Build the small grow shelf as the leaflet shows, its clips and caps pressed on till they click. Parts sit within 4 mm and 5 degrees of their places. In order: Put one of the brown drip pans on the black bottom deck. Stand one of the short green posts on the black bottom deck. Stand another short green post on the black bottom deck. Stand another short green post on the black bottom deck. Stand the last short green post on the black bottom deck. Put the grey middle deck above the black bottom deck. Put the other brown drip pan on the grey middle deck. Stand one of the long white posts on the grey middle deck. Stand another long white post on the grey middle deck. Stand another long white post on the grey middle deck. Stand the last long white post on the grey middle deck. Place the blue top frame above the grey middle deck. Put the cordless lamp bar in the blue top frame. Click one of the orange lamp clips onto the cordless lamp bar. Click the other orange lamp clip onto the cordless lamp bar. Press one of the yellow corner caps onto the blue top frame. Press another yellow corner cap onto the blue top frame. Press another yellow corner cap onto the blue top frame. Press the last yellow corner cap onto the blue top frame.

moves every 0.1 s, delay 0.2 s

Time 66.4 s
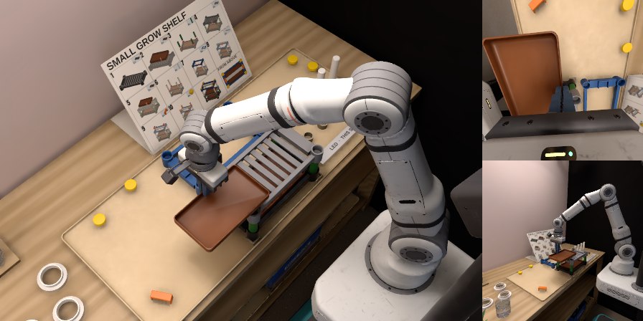C556 R484772416500600499427500569002e558662391

R530500542
R530502542
R528505540
R526508536
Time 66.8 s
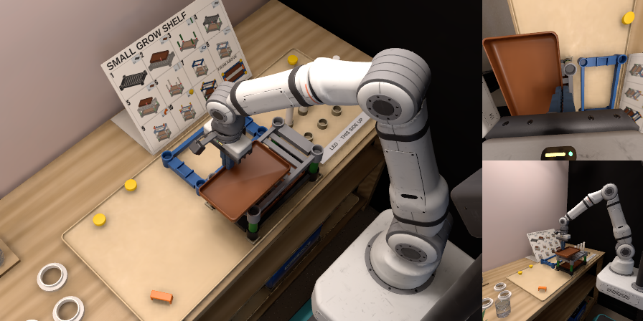C556 R497772434500600499427500569002e564660396

R520510527
R511510515
R504509506
R502507502
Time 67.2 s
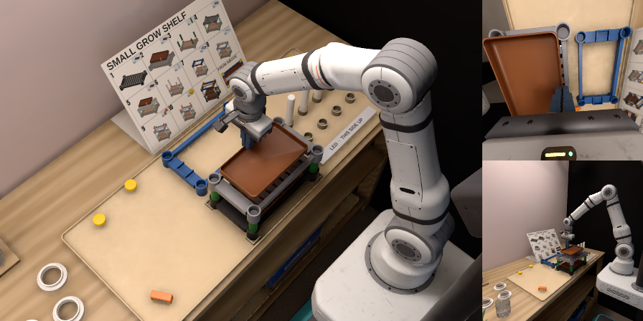C556 R508775449500600499427500569002e566661402

hold
R500501500
hold
hold
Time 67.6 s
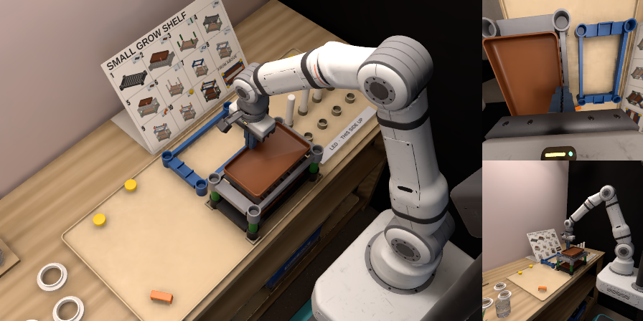C556 R510778451500600500427500569002e565661404

hold
R500500500
R500503500
R500505500499500500500
R500505500
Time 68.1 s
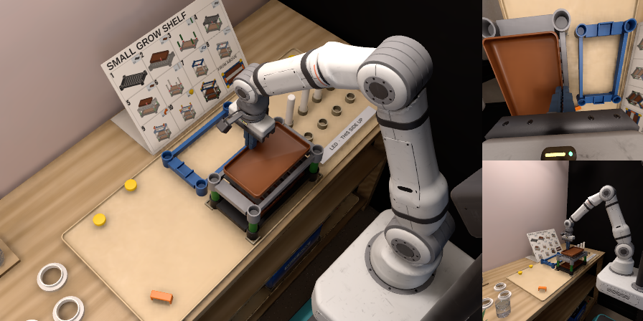C556 R510779451500600500427500569002e565662404

R500505500
R500505499
R500505499
R500505500
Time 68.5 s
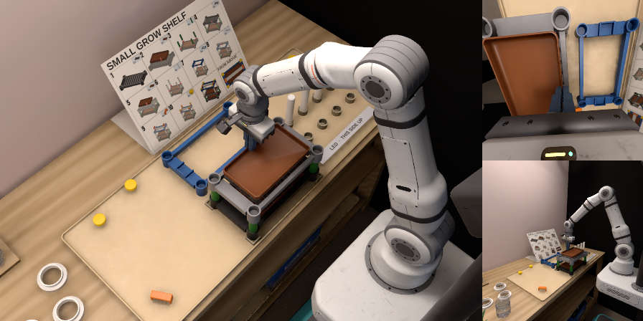C556 R510781451500600499427501569002e564662405

R500505500
R500505500
R501505500
R501505500
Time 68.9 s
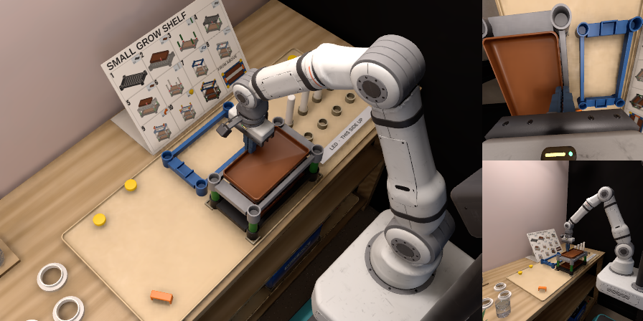C556 R509783451500600499427501569002e563663406

R500504500
hold
R500501500500500500515
hold
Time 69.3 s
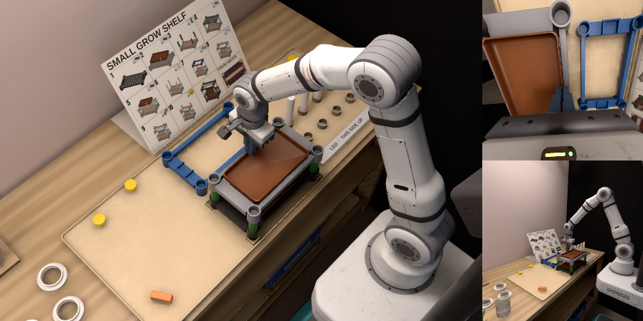C556 R510785451500600499427501569002e562664407

hold
hold
hold
hold
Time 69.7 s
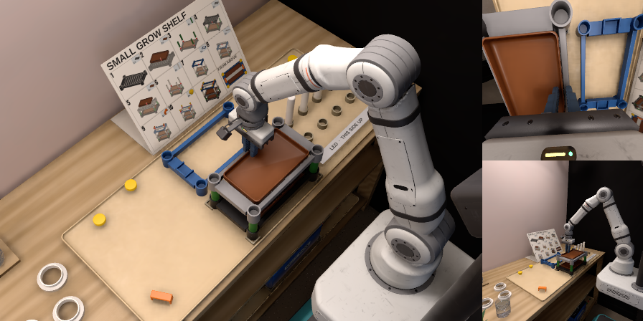C556 R510786451500600499427501569017e561664407

R500490500
R500480500500500500523
R502479502
R505484507500499500500
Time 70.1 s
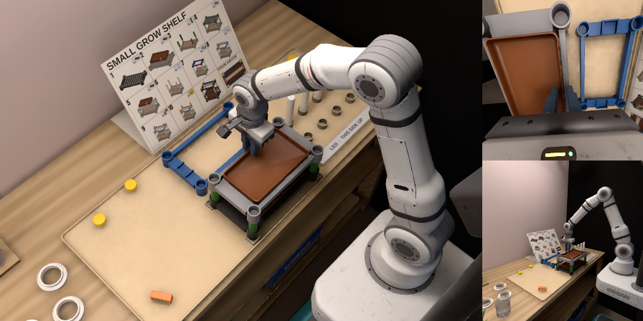C556 R509783451500600499427501569017e562663407

R512488519
R519489530500499500500
R524492537500499500500
R526495541501498500500
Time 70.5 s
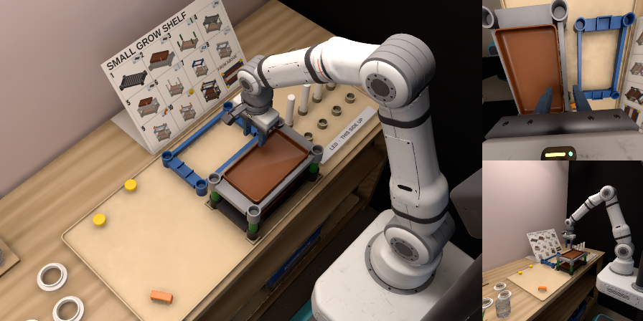C556 R513776456500600499427501568040e566661405

R527498543
R527500543500498500500
R527502543500498500500
R527503542501498499500
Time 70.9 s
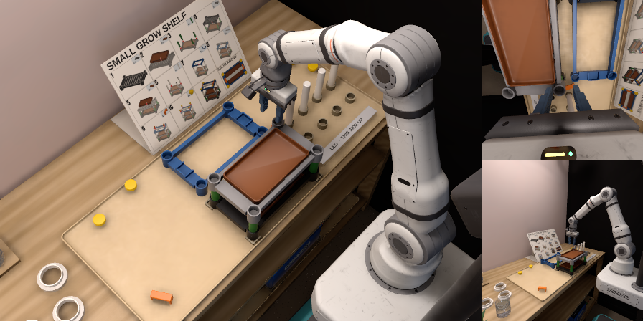C556 R525774474500600499425500566040e570662412

R525507539
R521510533501499500500
R514511522
R507510511
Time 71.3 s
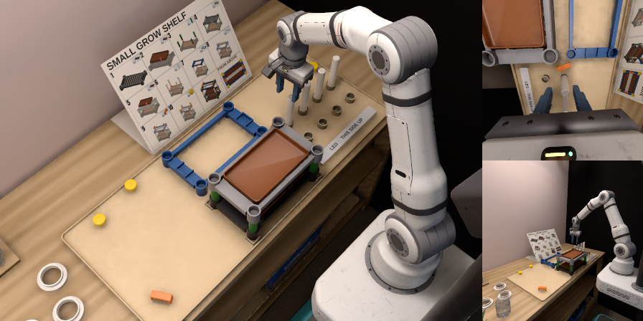C556 R536777492500600499423500564040e572666422

R502509504
R501506501
R501503500
hold
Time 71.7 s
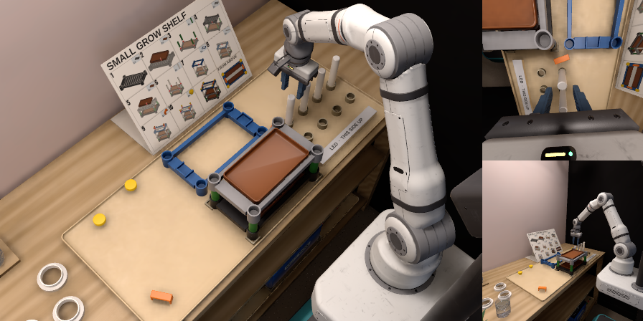C556 R539781497500600500423500564040e572669428

hold
R500507500
R500514499
R500518499
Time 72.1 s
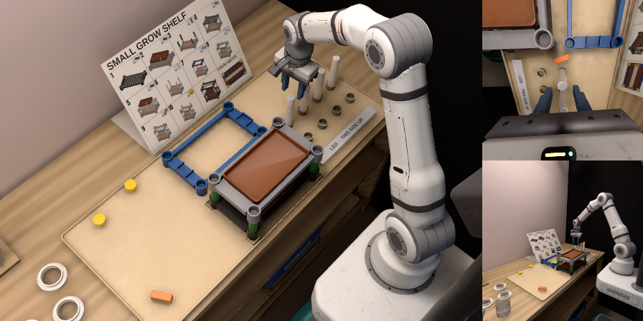C556 R539782497500600500423500564040e572669428

R499518500
R500516500
R500512500
hold
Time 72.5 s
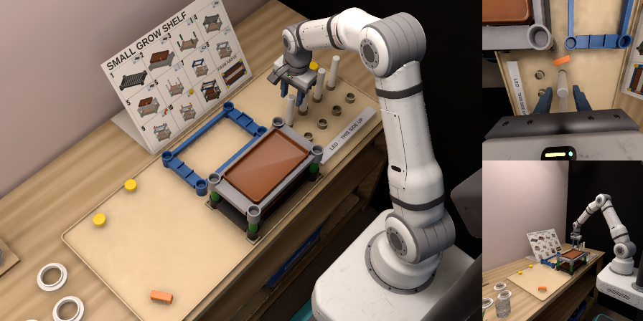C556 R539789497500600500423500564040e570672431

hold
R500500500
hold
R500500500499500500469
hold
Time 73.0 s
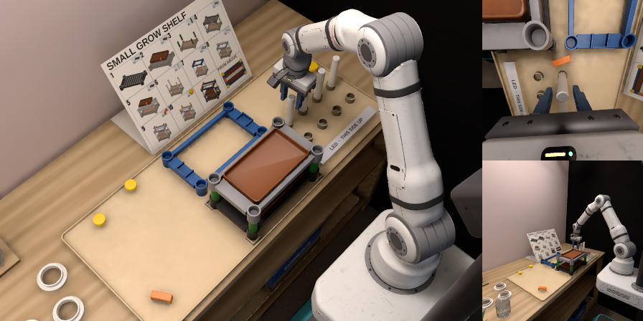C556 R539792497500600500423500564040e570673432

hold
hold
hold
hold
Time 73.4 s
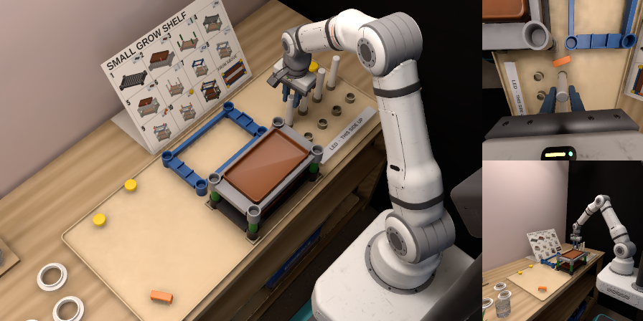C556 R539792497500600499423500564022e570673433

R500498500
R500492500
R500483500
R500472499
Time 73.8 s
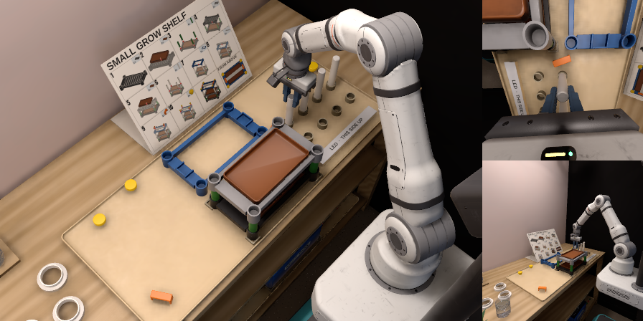C556 R539791497500600499423500564021e570673433

R500463499
R498455497
R496451494
R491453489
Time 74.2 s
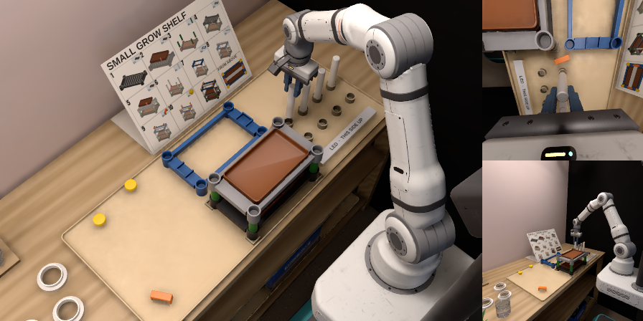C556 R539778496500600499423500564021e572669427

R487457483
R481464476
R477471470
R474479466
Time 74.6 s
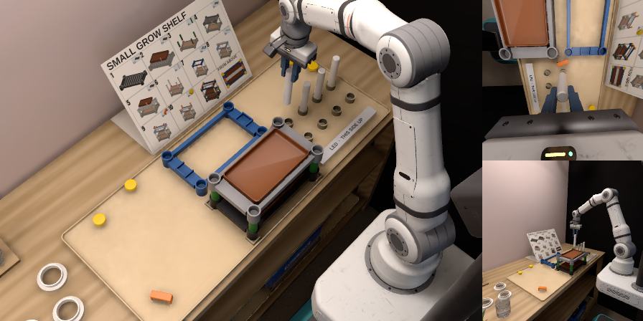C556 R534758491500600499423500564021e575663417

R471484462500500500500
R469490460
R468494459
R468497459
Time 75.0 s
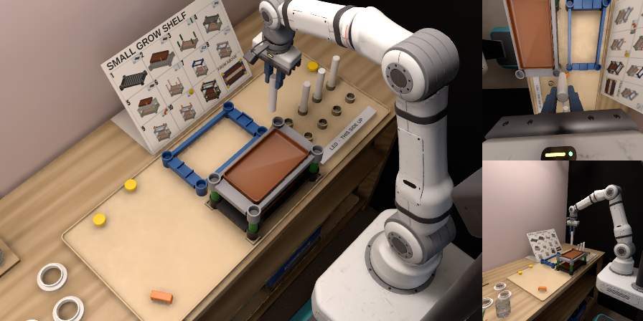C556 R522749475500600500423500564021e575659407

R468498458
R467500457
R467502458
R468504459
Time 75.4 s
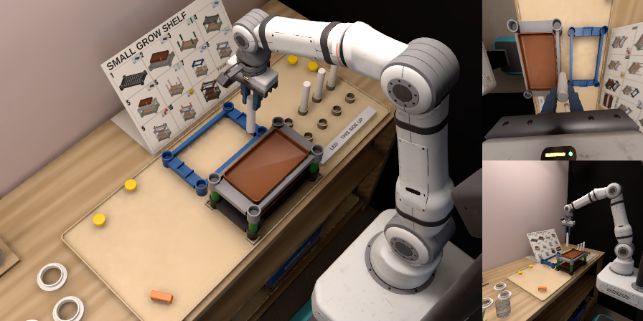C556 R508748457500600500423500564021e574658399

R469506459
R470510461
R473513466
R482512477
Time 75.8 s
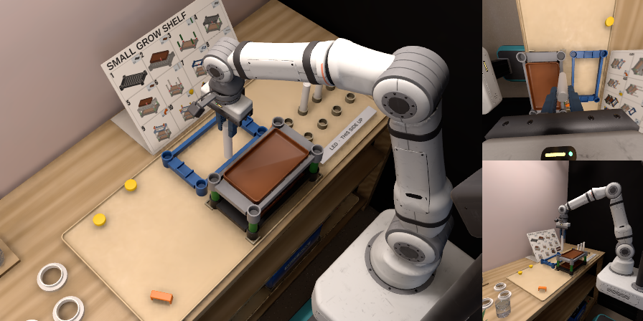C556 R494750438500600500423500564021e569658395

R491510489
R498508496
R500506499
hold
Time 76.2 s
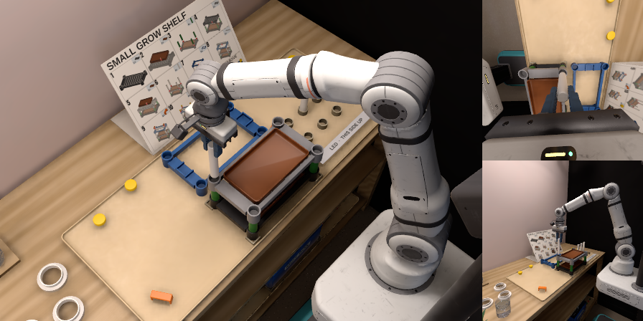C556 R487755430500600500423500564021e564659393

hold
R500500500
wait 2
R500501500
R500503500
R500504500
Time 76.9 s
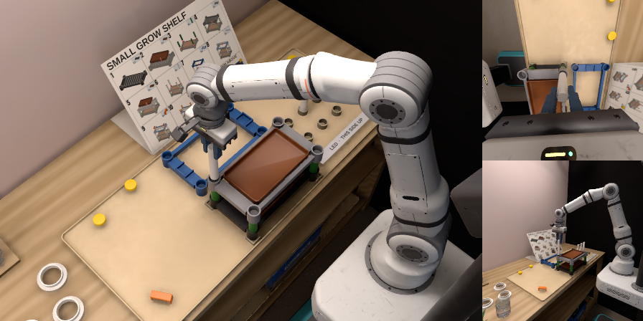C556 R487757430500600499423500564021e564660394

R500504500
R500504500
R500505500
R500505500
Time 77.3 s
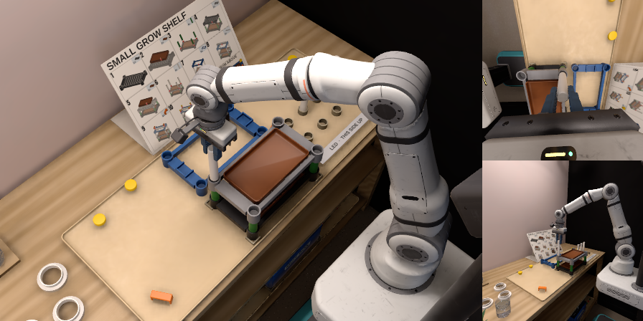C556 R487758430500600500423500564021e563660394

R500505500
R500505500
R500505500
R500505500
